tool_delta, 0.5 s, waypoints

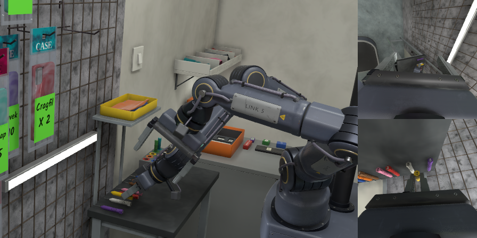R -94 663 1389, -67 71 23, -39 -6 -92, 13. L -6 423 1077, -45 87 22, -82 -50 28, 110. Base. Camera 713, 3 28 96, 99 -10 0

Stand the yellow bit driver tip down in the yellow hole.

R479427452500500570497 L500500500500500500500 B500500500
